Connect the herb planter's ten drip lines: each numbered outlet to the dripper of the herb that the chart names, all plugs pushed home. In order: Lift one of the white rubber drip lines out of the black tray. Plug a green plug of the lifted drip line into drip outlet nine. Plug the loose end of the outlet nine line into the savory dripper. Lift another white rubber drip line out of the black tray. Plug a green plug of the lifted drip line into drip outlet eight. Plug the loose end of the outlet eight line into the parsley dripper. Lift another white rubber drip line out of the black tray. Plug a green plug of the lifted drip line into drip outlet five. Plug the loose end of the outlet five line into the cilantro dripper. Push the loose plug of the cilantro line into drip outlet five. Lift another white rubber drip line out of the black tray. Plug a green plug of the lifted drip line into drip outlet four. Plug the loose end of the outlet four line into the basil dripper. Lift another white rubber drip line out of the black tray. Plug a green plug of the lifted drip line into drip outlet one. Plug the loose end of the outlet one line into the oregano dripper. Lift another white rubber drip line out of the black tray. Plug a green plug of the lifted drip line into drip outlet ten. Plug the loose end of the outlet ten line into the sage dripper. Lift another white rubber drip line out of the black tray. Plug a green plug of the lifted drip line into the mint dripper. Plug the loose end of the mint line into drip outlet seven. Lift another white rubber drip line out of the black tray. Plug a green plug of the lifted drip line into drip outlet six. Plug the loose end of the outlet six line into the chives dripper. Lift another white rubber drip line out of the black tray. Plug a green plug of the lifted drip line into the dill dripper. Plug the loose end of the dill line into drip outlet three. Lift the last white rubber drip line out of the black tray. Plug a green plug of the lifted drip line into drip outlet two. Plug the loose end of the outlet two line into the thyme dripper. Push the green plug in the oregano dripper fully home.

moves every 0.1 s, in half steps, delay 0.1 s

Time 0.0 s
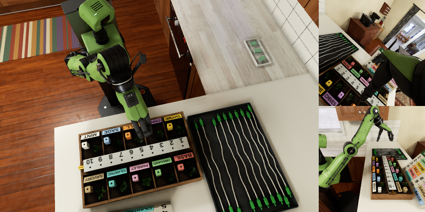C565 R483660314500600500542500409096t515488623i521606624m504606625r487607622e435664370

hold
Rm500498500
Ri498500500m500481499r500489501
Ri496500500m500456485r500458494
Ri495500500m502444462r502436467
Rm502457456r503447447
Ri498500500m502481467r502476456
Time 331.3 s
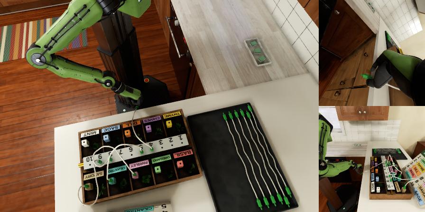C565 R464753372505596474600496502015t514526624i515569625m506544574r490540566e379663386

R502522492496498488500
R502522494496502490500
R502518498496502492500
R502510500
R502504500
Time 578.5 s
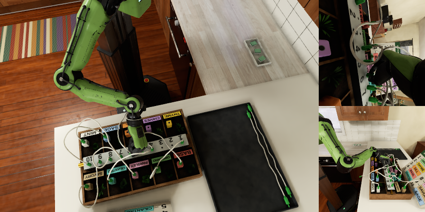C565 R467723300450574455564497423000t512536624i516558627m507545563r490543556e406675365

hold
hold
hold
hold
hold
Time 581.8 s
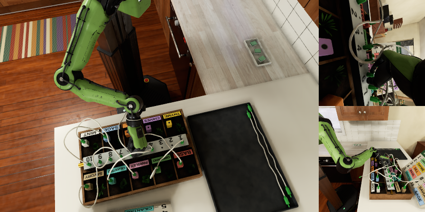C565 R466724300450574456564498423015t515526625i515568625m507544570r490540564e407676365

R496500496m500500502
Rt500501500
Rt500501500m500500502
R504492504i500499501m500500502
R514476512i500498501
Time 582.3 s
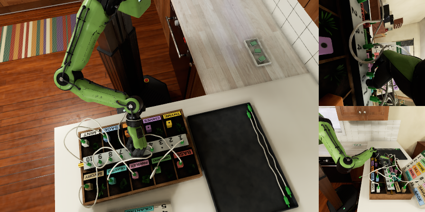C565 R466724300449574456564498423018t515525624i514572624m507544573r490540566e407676365

R523460527i500497501
R527450547
R522452570i501497500
R512462588504498498500
R504474598508498500500
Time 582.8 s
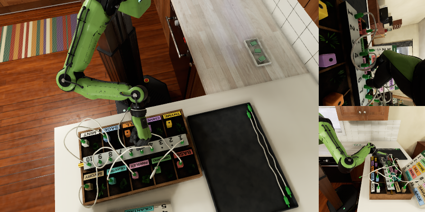C565 R472713312449574456564498423016t515525624i515569626m507543574r490540566e407677366

R500480598510496504500
R500484592514494510500
R502486582514490514500
R504490566514490516500
R501492546512492514500
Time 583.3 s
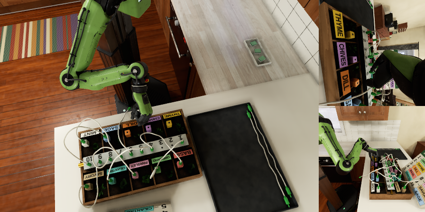C565 R473708335447575460569510428016t515525624i515568626m507544574r490540566e410686372

R501496528508494510500
hold
hold
hold
B500500495
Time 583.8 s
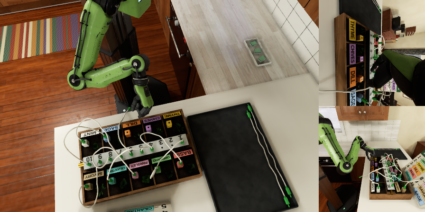C565 R473707340445574462570517431016t515525624i515568626m507544574r490540566e413689374

B500500482
B500500467
B500500461
B500500471
hold
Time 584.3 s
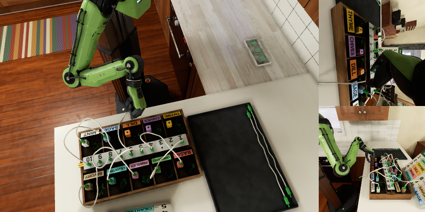C565 R461708339441574467564517425016t515525624i515568626m507544574r490540566e404689379

hold
hold
hold
hold
hold
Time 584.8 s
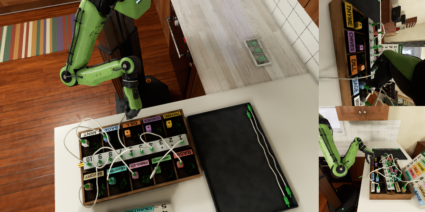C565 R460708339441574468563517424016t515525624i515568626m507544574r490540566e404689379

hold
hold
R528502499500492492500
R554506499500484482500
R570508500499480474500
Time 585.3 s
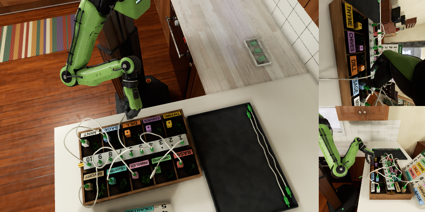C565 R464708339445576465567515427016t515525624i515568626m507544574r490540566e406692380

R576506504497480468500
R578506510497480466500
R574506514499480466500
R572504518499482466500
R569502524499482466500
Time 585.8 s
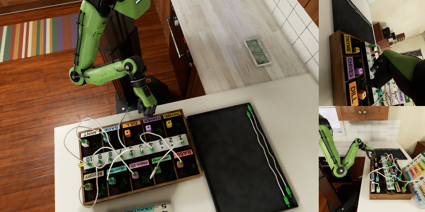C565 R484710340475587457579493440016t515525624i515568626m507544574r490540566e411699388

R565502529499480464500
R559502533499480464500
R551500539499482466500
R545500543499482466500
R535504549501480466500
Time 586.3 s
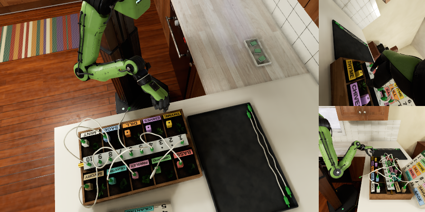C565 R501710348510588454582467454016t515525624i515568626m507544574r490540566e410703399

R519510556501480468500
R487528560502478480500
R455548559504478494500
R433560548504480512500
R423562534505482524500
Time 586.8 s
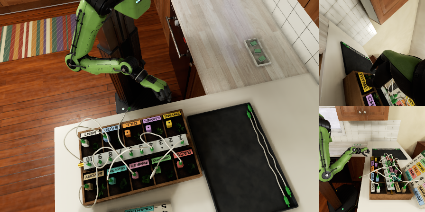C565 R500717363532586460583454468016t515525624i515568626m507544574r490540566e392695408

R419562524505484532500
R416560520505486536500
R412558520505488536500
R412554520507490534500
R410554520507490532500
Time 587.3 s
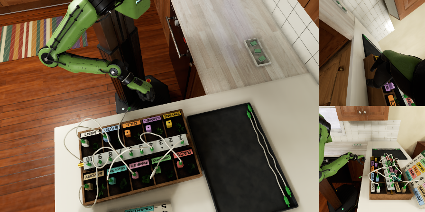C565 R478733370511594467596481479016t515525624i515568626m507544574r490540566e377675398

R412554520509492530500
R416554518511492524500
R428550512508494518500
R448546499506496508500
R468538489
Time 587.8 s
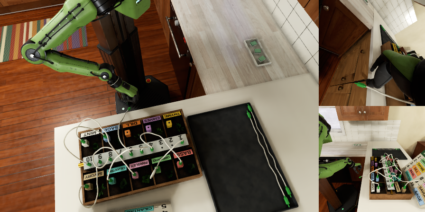C565 R456748374493596474599503485016t515525624i515568626m507544574r490540566e372663393

R486522488500500498500
hold
R502500500
hold
hold
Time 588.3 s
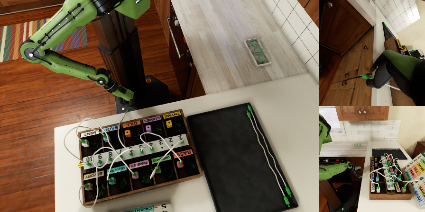C565 R454752372494597475599503485016t515525624i515568626m507544574r490540566e372663394

hold
hold
R500508498500492494500
R498516496498486488500
R496524492496486486500
R496528490494490484500
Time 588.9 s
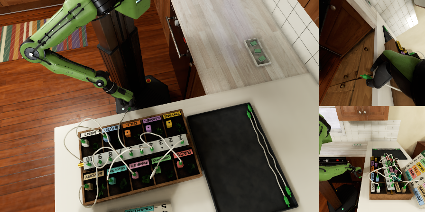C565 R454755371502596473600496493016t515525624i515568626m507544574r490540566e372664395

R498528492494496486500
R502524494494502490500
R502514498
hold
R500500500500500500500
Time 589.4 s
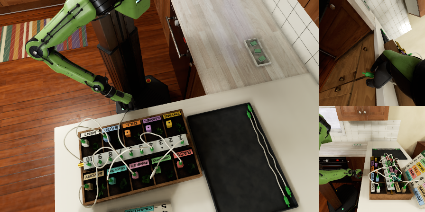C565 R454759370509595469599488494016t515525624i515568626m507544574r490540566e372669402

hold
R500500500
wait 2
R502500498t500504500i500495500
hold
R500502498t500504500i500495500
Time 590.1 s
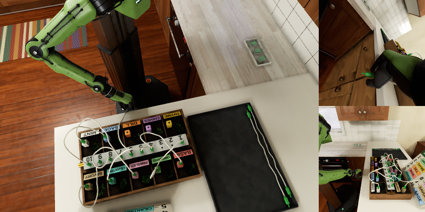C565 R454759370509595469599488494013t515527624i516566626m507544574r490540566e372669402

Rt500504500i500494500
Rt500504500i500494500
R502500500500500500500t500504500i501494500
Rt500504500i501494500
R500500500t499500500i501496500
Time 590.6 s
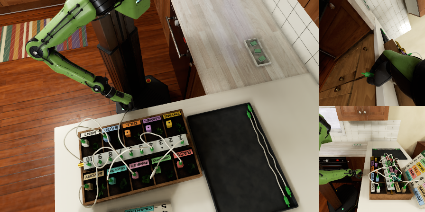C565 R454760369510595469599488494004t515532624i516558626m507544574r490540566e372670402

R500496502t500505499i501494498
R502478508504498510500t501511496i502489495m500500497r500500497
R508456514506498516500t502519493i502484492
R527440525504494514500t502519493i502483493m500500497r500500497
R545434531500492504500i503483493m500500497r500500497
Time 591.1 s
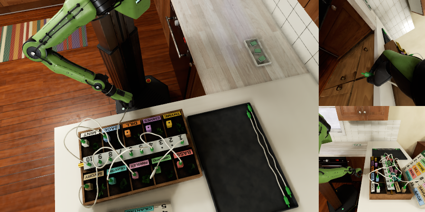C565 R455754372503596472600495495001t515534624i516556625m507544571r490540563e372663394

R564438517494488488500i503482493m500500497
R576446496490486478500m500500497r500500497
R575446476486488478500m500500497r500501497
R573438464486488484500
R567430460486490488500m500500497r500501497
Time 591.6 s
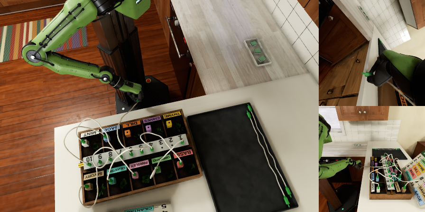C565 R473738371517592465599484506001t515534624i516556625m507544567r490541559e376665387

R565426463486490492500
R563422469486490490500m500500497r500501498
R561422471484492486500
R557426463480498484500
R547436451476504487500m500501499r500501499
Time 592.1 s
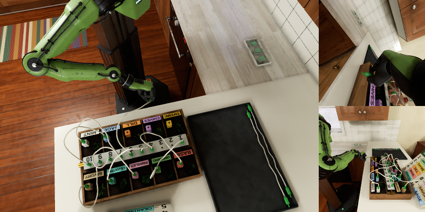C565 R490717361529584455596476517001t515534624i516556625m507544564r490542556e383660373

R527456439478516497500
R504472428480524506500
R486486426482530512500
R476494431482530516500
R471502435484530516500
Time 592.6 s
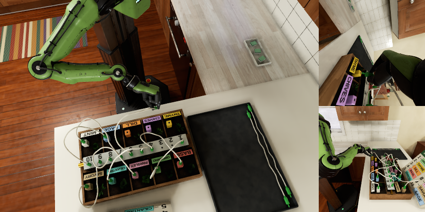C565 R492708343516575436598481503001t515534624i516556625m507545563r490543555e388665371

R469512439488530516500
R473530451492526514500
R481542464496518512500
R492540480498510508500
R500532492500504504500
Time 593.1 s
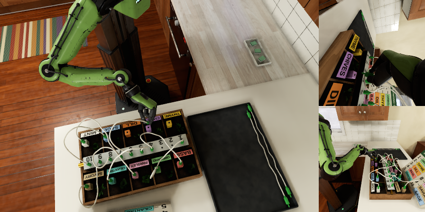C565 R484715330492571430598494483001t515534624i516556625m507545563r490543555e391678379

R502518498500502502500
hold
hold
hold
hold
hold
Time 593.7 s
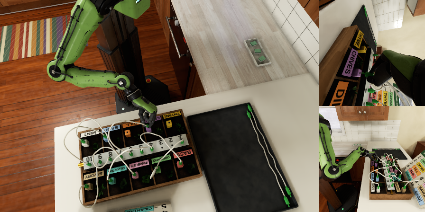C565 R484718329490571430598495482001t515534624i516556625m507545563r490543555e393682381

hold
R500504498
R502506496
R502508496
R502506498
R500506500
R500506502502500498500
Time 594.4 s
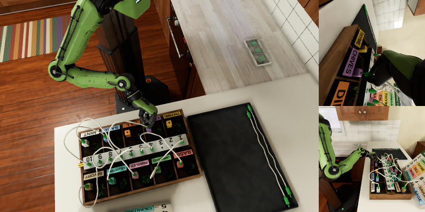C565 R484720328490571430598495482001t515534624i516556625m507545563r490543555e394683382

R500508502
R500506502
R500504500
hold
hold
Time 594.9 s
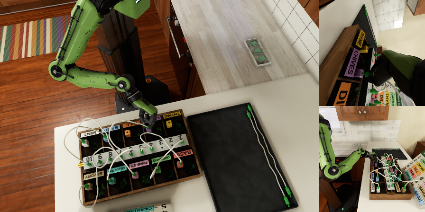C565 R484721329491572431598495482001t515534624i516556625m507545563r490543555e393684383

hold
Rt503515495i503483493
R500502502500498502500t503513496i503485494
R500502504t502511497i502487495
R500502506500498500500t502510497i502488495
R500502506500498500500t502509497i502489496
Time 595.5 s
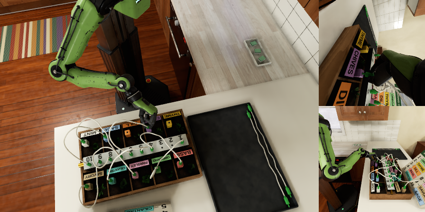C565 R484721329491571430598495483002t515534624i516556625m507545563r490543555e393684383

R500502508500498500500i502490497
R500502510502500500500t502509498
R500502510504502498500t502508498i501490497
R500504506506508496500
R500504502506510496500i501491497
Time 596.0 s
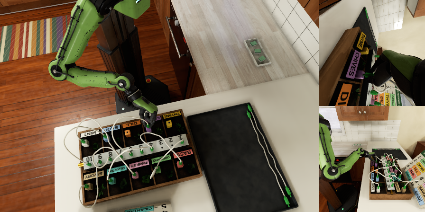C565 R485721331492572431598494482002t515533624i516557626m507545563r490543555e393685384

R500504500504508496500
R500502500502504498500
Rt501509498i502490497
hold
hold
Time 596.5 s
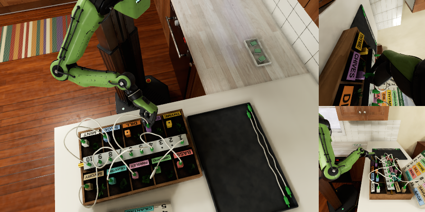C565 R484721331491574434597493478002t515533624i516557626m507545563r490543555e394686384

hold
R500504500
hold
hold
R498504496t502512496i502487495r500500501
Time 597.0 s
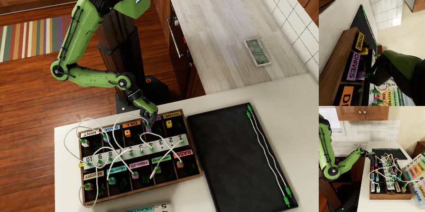C565 R485721331491574434597492478002t514533624i516557626m507545563r490543555e394686385

R496506494t503521492i503478490m500500502r500499502
R496510494t505530487i506469484m500500501
R496512496t505530487r499500500
R494516498502500502500i503469483m500500499r500501499
R494516498
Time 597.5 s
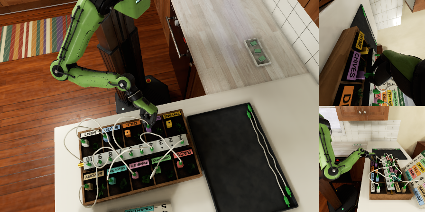C565 R485722330491574434597492478001t513535624i516556626m507545564r490543557e394685384

R494516496i506469484
hold
hold
hold
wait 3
R494510498
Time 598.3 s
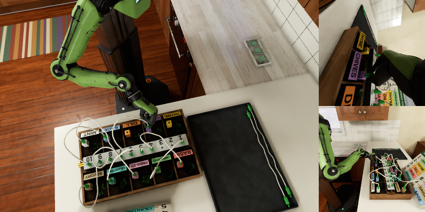C565 R484723331491575434597492478000t512535623i516556626m507545563r490543556e394686385

R492512500
R492516500
R492522498
R490524496502502502500
R490524494
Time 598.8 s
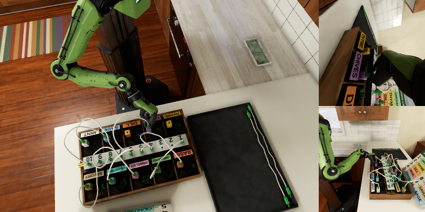C565 R484724331491575434597492478000t511536623i516557626m507545563r490543556e394686386

R490520494
R490522494502500504500
hold
R492518496
R496506498502502502500
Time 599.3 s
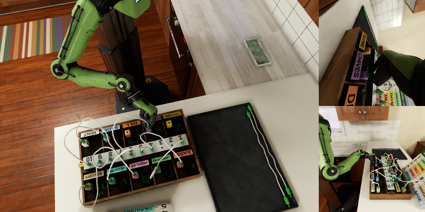C565 R484724331492575434598492479000t510536623i516557626m507545563r490543556e394686386

R498494498500504502500
R498494498500502502500
Rt505529487i506468483
hold
hold
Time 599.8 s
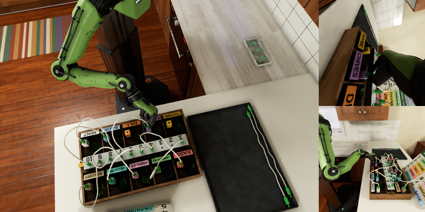C565 R484724331490575434597493478000t513536624i516557626m507545563r490543556e394686385

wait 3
Rt502516495i503483494
Rt500499500i500499500
Rt500498500i499501500
Rt500497500i499502500
Rt500497500i499503499
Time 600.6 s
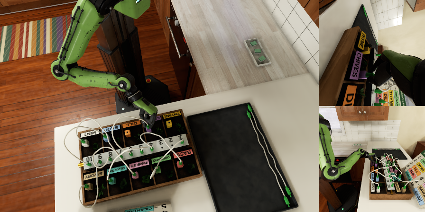C565 R484723331490575434597493478004t513533624i516559627m507545563r490543556e394686385

Rt500493500i499508499m500500502r500499502
Rt501493500i498511498m500500504r500498506
Rt502495500i499508499m500499504r500497507
Ri500503500m499499507r500498506
Rm499499507r500499504
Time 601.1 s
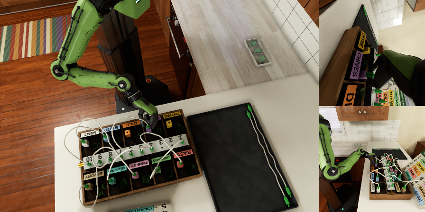C565 R484723331490575434597493478016t514526624i515570625m507544568r490540563e394686385

Rm500500502r500500503
Ri500499500m500500502
R500490508m500500502
R502476518m500500502
R493462522m500500502
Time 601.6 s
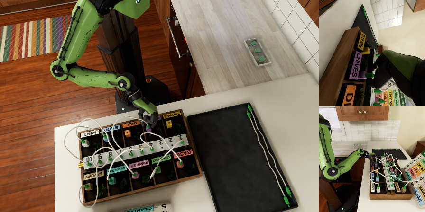C565 R484721332490575434597493478015t515526624i515569625m506543573r490540566e394685385

R474454521502502500500
R464452515506502502500
R470466509510500502500
R482482510512496502500e510340404
R492492518516494504500
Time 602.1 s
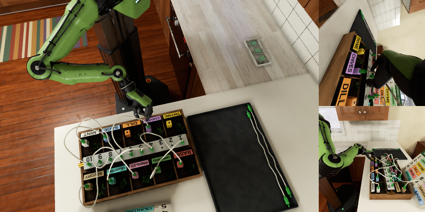C565 R478711336490579439597495478015t515526624i515569625m506543574r490540566e388653364

R499500530520494506500
R501512544524494507500
R499522554528496509500
R493532554528496511500
R489534548524496511500
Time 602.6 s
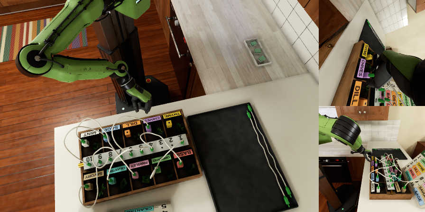C565 R477716348487589457598506484015t515526624i515569625m506543574r490540566e407624347

R485530540518496508500
R487522532514496506500
R490512518
hold
R502502500
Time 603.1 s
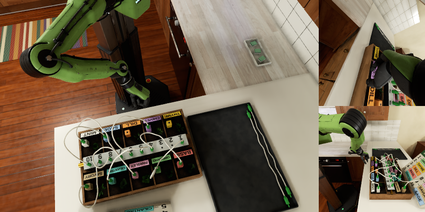C565 R474721355484593465598512487015t515526624i515569625m506543574r490540566e412622346

hold
B500500502
B500500510
B500500524
B500500540
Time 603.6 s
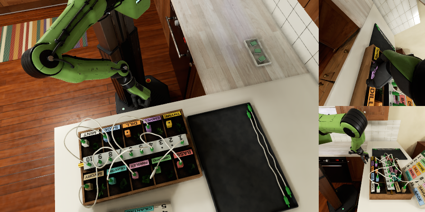C565 R478721356485593465599512490015t515526624i515569625m506543574r490540566e416622344

B500500553
R504498500 B500500563
R504498502500498500500 B500500571
B500500575
B500500574
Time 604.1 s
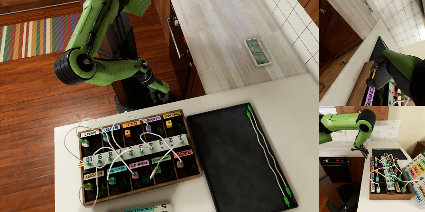C565 R504721364494593463598512514015t515526624i515569625m506543574r490540566e446622338

R500500500 B500500571
B500500564
B500500554
R498500500 B500500542
B500500528
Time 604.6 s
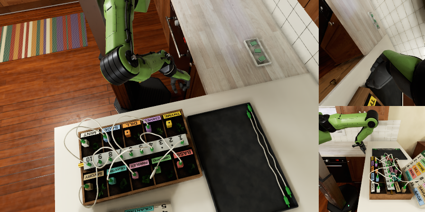C565 R525721377502593462593512535015t515526624i515569625m506543574r490540566e475622340

B500500513
R498500498500502500500
hold
R498500500
hold
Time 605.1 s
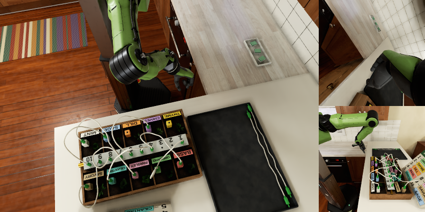C565 R527721379503593462592512536015t515526624i515569625m506543574r490540566e478622340

hold
R478522499504496498500t500502501i499497500
R460544497506494496500t500503501i499495500
R464546495506498488500t500504500i500495500
R484538500506500482500t500501500i500498500
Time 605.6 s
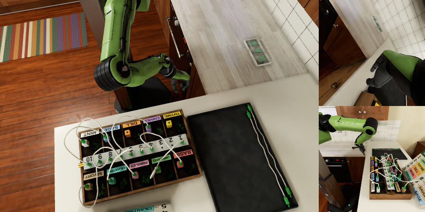C565 R522728378507593465592507538011t515528625i515565626m506543574r490540566e454638340

R506536506503504478500t501509498i502491498m500500499r500500499
R532532501499508474500t500503500i500497500m500501500r500500501
R558528491495514470500t501508498i501491498m500500499r500500499
R575524476493518472500t499498501i499502501m500500501r500500501
R587522468491522476500t500498501
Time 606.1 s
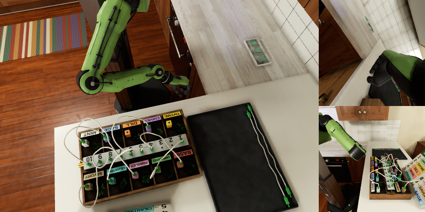C565 R532735376525589462594486530001t516535623i516557624m506544573r490540565e430676362

R595518466492520482500
R601514466492520488500t500499500
R603512464492518492500
R601510462494516494500
R599508462496512498500
